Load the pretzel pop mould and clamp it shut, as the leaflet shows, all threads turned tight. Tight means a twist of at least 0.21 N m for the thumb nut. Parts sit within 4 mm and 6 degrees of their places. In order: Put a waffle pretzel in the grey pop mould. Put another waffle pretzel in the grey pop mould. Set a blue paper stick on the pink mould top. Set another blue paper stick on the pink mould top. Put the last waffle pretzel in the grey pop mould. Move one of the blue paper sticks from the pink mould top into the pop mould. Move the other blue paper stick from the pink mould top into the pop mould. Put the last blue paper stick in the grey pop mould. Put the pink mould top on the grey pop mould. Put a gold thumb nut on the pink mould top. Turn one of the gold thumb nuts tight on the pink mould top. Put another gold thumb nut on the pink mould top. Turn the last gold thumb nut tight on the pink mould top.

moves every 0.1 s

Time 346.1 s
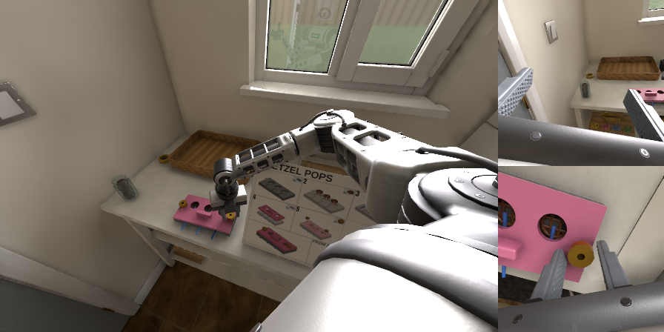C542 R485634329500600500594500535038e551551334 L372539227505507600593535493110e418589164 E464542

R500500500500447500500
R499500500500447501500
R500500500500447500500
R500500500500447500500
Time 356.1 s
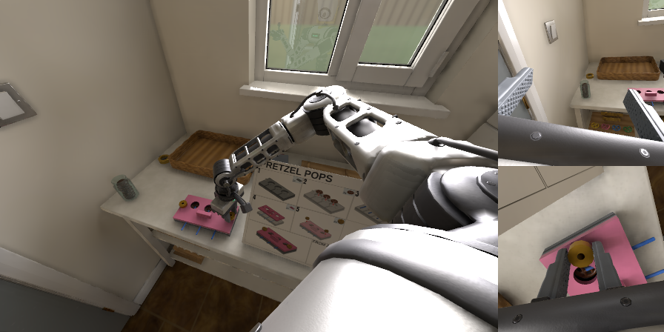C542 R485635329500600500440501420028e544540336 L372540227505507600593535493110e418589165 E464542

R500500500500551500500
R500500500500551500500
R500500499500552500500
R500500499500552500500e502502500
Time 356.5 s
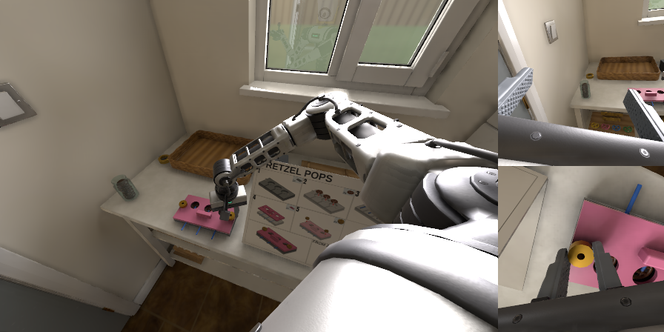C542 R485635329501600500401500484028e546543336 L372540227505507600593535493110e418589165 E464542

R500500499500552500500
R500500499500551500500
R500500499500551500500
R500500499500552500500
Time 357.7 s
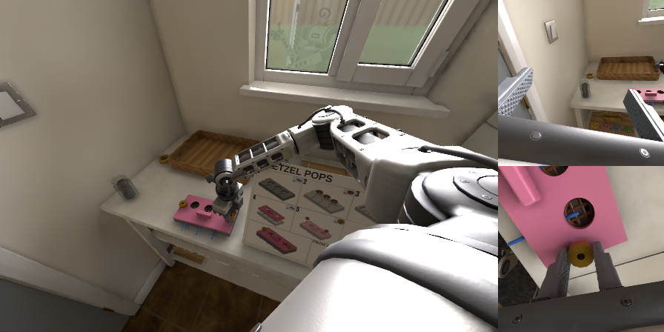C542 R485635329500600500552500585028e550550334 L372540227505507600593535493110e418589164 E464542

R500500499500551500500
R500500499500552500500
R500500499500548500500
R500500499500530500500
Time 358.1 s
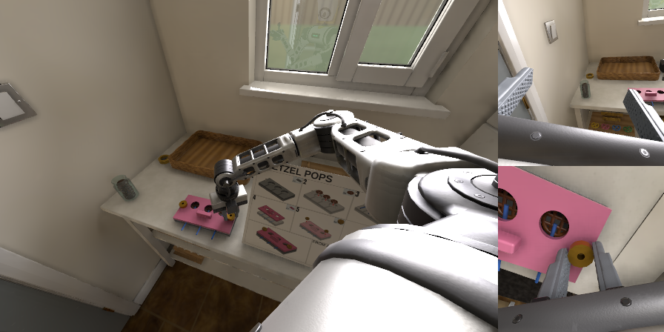C542 R485635329499600500596501528028e551552334 L372540227505507600593535493110e418589164 E464542

R500500499500511500500
hold
hold
R500500499500500500510
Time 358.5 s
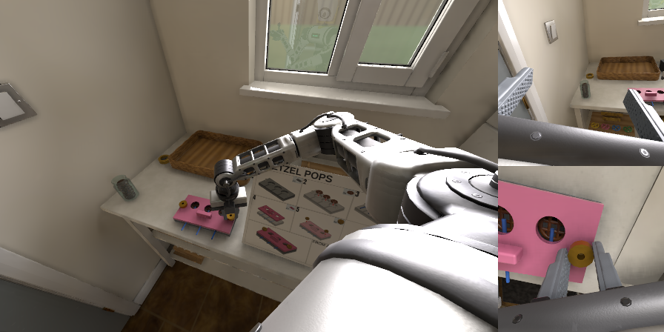C542 R485635329499600500598501518028e551552334 L372540227505507600593535493110e418589165 E464542

hold
hold
hold
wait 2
R500500501500479500500
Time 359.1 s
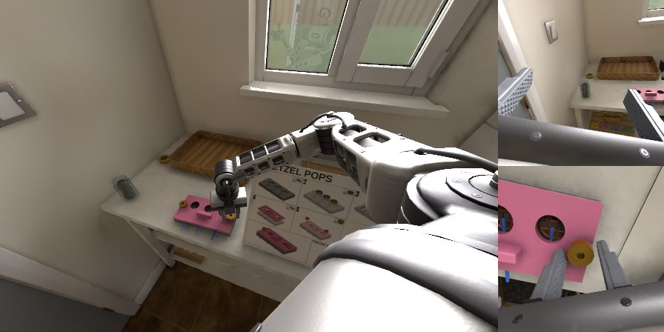C542 R485635328499600500598501518038e551552334 L372540227505507600593535493110e418589165 E464542

R500500501500457500500e496494502
R500500500500449500500
R500500500500449500500
R500500500500448500500
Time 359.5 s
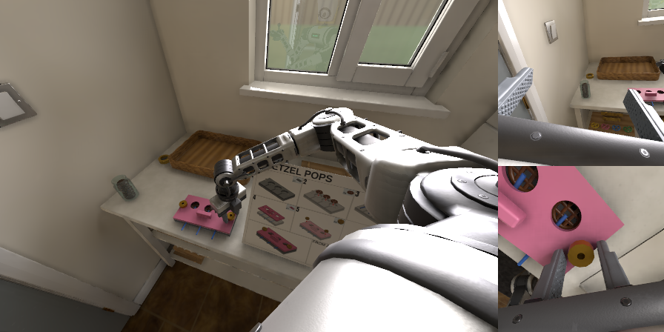C542 R485635329500600500566500576038e550550334 L372540227505507600593535493110e418589165 E464542

R500500500500448500500e495493502
R500500500500449500500
R500499500500449500500
R501500500500448500500
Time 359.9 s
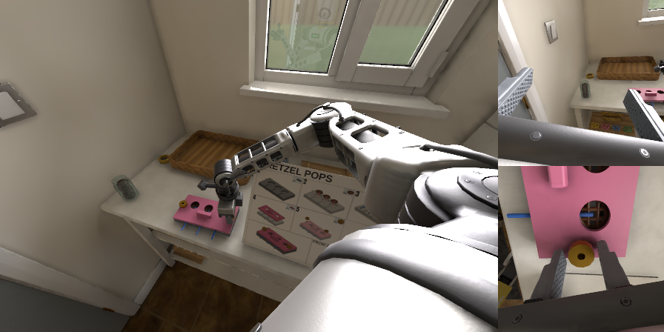C542 R485635329500600500495500600038e549547335 L372540227505507600593535493110e418589165 E464542

R500500500500448500500
R500500500500448500500e495492502
R500500500500449500500
R500500500500449500500
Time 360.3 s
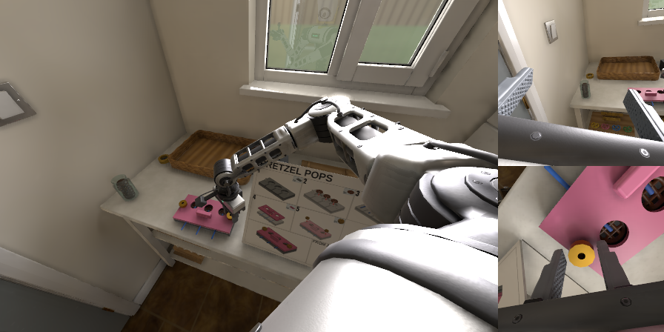C542 R485635329500600500428500569038e547544336 L372539227505507600593535493110e418589164 E464542

R500500500500448500500
R500500500500448500500
R500500500500449500500
R500500500500449500500e496492501
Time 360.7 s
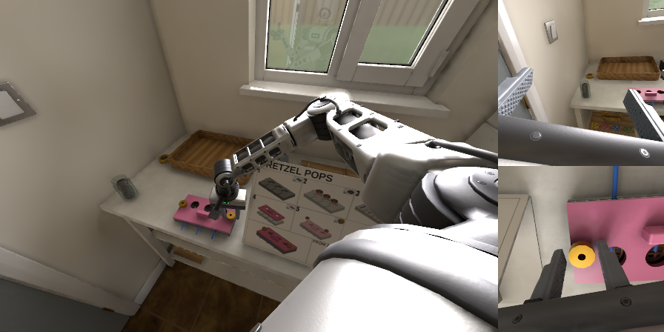C542 R485635329500600500400500500038e546543336 L372539227505507600593535493110e418588164 E464542

R500500500500448500500
R500500500500448500500
R500500500500449500500
R499500500500449500500
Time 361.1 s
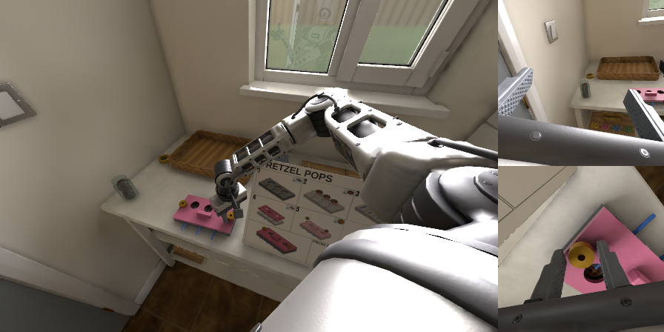C542 R485635329500600500428500431038e545541336 L372540227505507600593535493110e418589165 E464542

R500500500500452499500
R500500500500469500500
R500500500500488500500
hold
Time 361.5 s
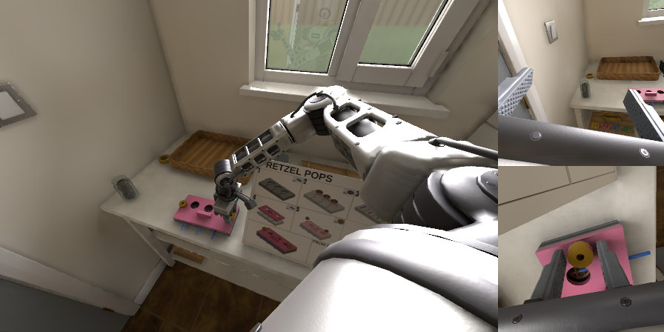C542 R485635328500600500467500406038e544540336 L372540227505507600593535493110e418589165 E464542

hold
R500500501500501500483
hold
R500500500
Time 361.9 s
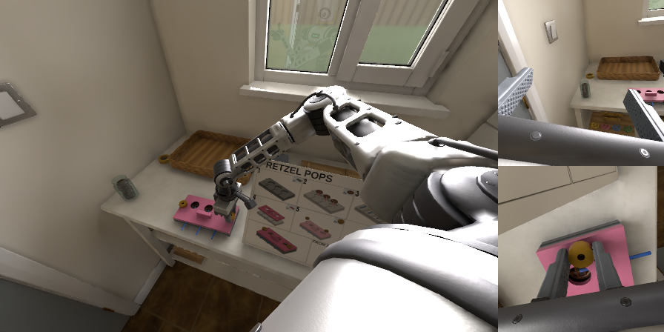C542 R485635329500600500466500406028e544540336 L372540227505507600593535493110e418589165 E464542

hold
hold
R500500500500500500491
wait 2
R500500500500521500500
R500500500500542500500e501501500
R500500500500551500500
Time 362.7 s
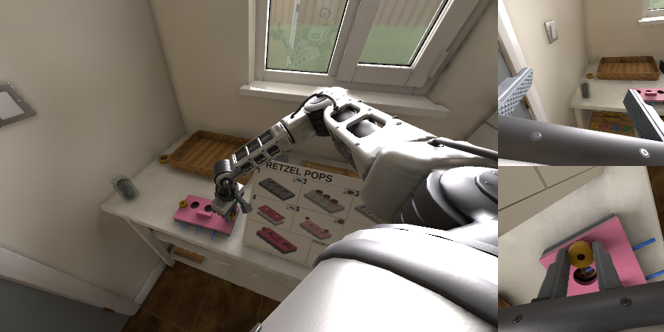C542 R485635329500600500440500420028e544540336 L372540227505507600593535493110e418589165 E464542

R500500500500551500500
R500500501500552500500
R500500501500552500500
R500500501500552500500
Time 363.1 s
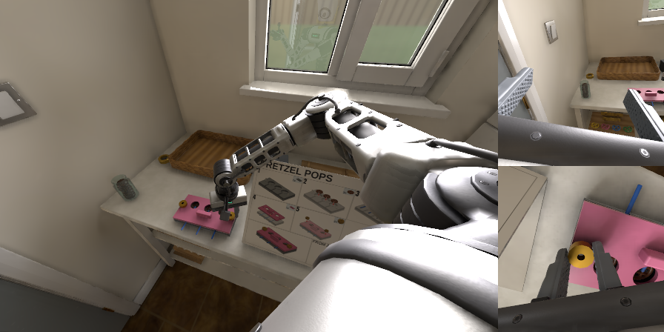C542 R485635329500600500401500484028e546542336 L372539227505507600593535493110e418589165 E464542

R500500501500552500500e502504499
R500500501500552500500
R500500501500551500500
R500500501500551500500
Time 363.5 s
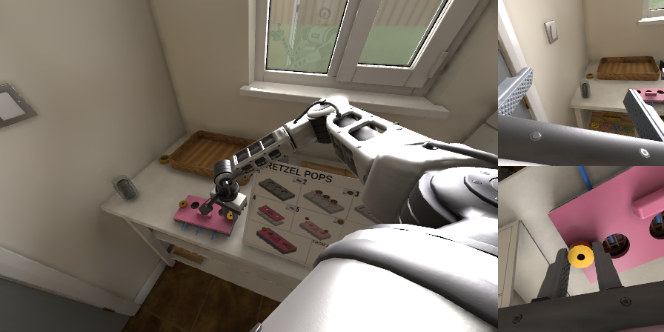C542 R485636329500600500417500556028e547545336 L372540227505507600593535493110e418589165 E464542

R500500501500552500500e502502500
R500500501500552500500
R500500501500552500500
R500500501500552500500
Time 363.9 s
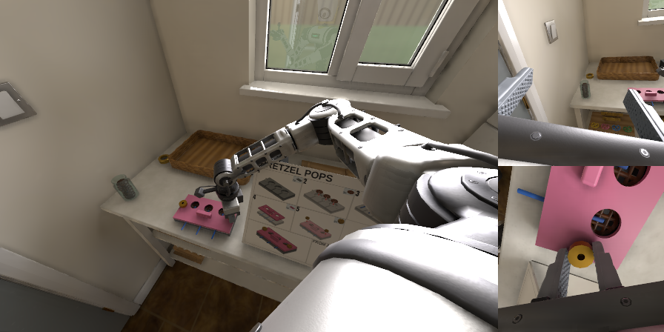C542 R485635329500600500479500598028e548546335 L372539227505507600593535493110e418589165 E464542

R500500501500551500500
R500500501500551500500
R500500500500552500500e502504499
R500500500500552500500
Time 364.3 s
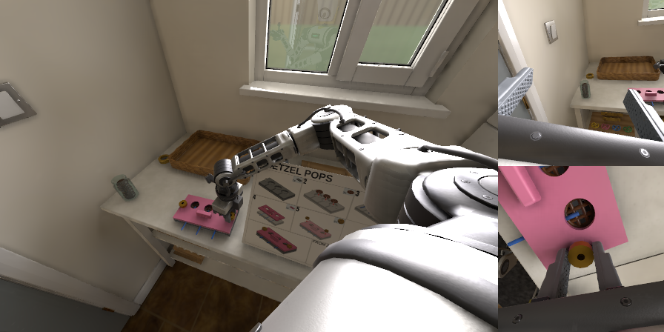C542 R485635329500600500552500585028e549549335 L372539227505507600593535493110e418589165 E464542

R500500500500552500500
R500500500500552500500
R500500500500548500500
R500500500500530500500
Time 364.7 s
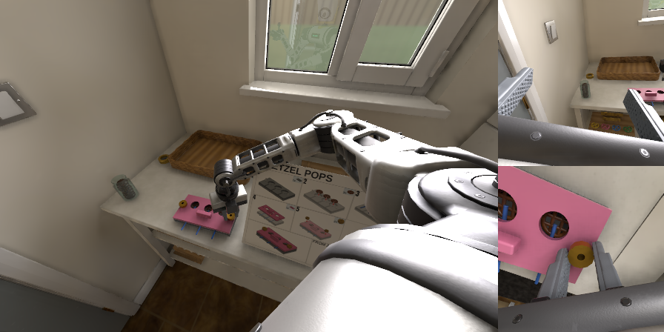C542 R485635329500600500596500527028e551552334 L372539227505507600593535493110e418589165 E464542

R500500500500511500500
hold
hold
R500500500500500500510
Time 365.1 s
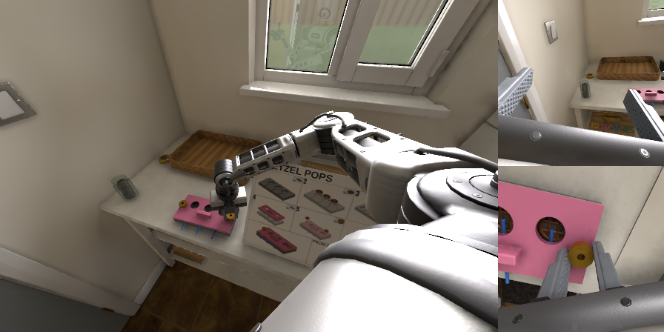C542 R485635329500600500598500518028e551552334 L372539227505507600593535493110e418589165 E464542

hold
hold
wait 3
R500500500500477500500e496493502
R500500500500455500500
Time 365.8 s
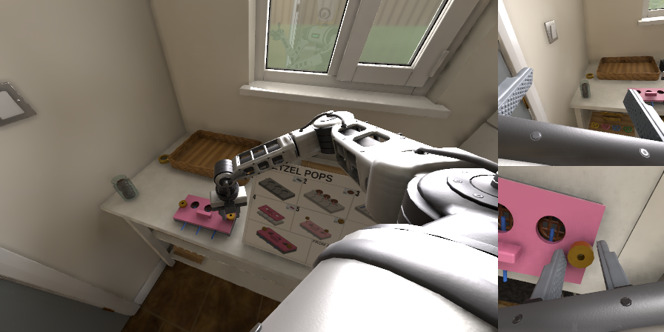C542 R485635329500600500595500530038e551551334 L372539227505507600593535493110e418589165 E464542

R499500500500446500500
R500500500500445500500
R500500500500444500500
R500500500500445500500
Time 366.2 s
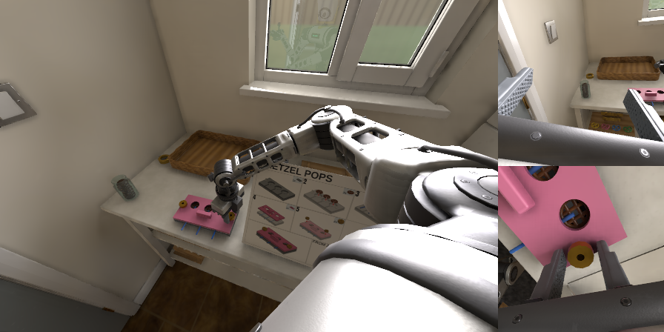C542 R485636329500600500544500590038e549549335 L372540227505507600593535493110e418589165 E464542

R500500500500445500500e495492502
R501500500500445500500
R500500500500445500500
R500500500500445500500
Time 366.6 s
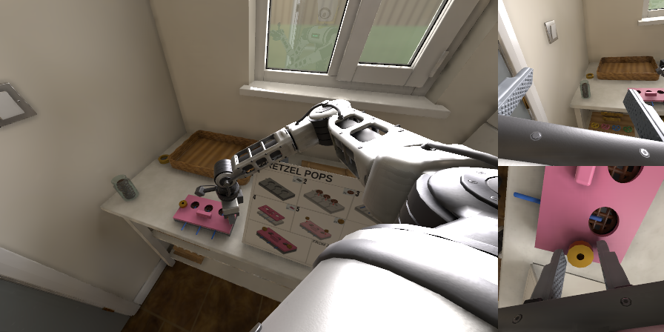C542 R485636329500600500466500594038e548546335 L372540227505507600593535493110e418589165 E464542

R500500500500445500500
R500500500500445500500
R500500500500444500500e494494501
R500500500500444500500
